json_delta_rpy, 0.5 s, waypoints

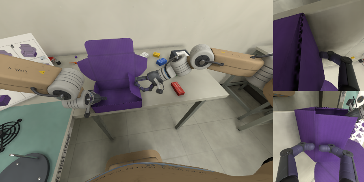R 449 -68 877, 18 74 -65, 1 66 75, 9, tips 0 -18 124, 0 8 120. L 468 159 810, 60 1 -80, 14 98 12, 6, tips 0 9 129, 0 -13 130. Base. Head -9 50. Camera 105 -14 1275, 63 -9 -77, -15 -99 0

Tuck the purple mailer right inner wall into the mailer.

{"right": {"position": {"x": -2.7, "y": 1.3, "z": -26.4}, "rotation": {"roll": -28.1, "pitch": -0.4, "yaw": -0.1}, "grip": 0.14, "thumb": {"thumb_x": 0.0, "thumb_y": 0.1, "thumb_z": 3.2}, "index": {"index_x": 0.0, "index_y": 8.5, "index_z": 9.2}}, "left": {"position": {"x": -0.2, "y": 1.1, "z": -4.9}, "rotation": {"roll": 0.5, "pitch": -0.7, "yaw": 0.0}, "grip": 0.00, "thumb": {"thumb_x": 0.0, "thumb_y": -8.6, "thumb_z": -6.0}, "index": {"index_x": 0.0, "index_y": 16.0, "index_z": -9.3}}, "base": {"forward": -0.1, "left": 0.0, "turn_left": 0.0}, "head": {"pan": 0.1, "tilt": -0.1}}
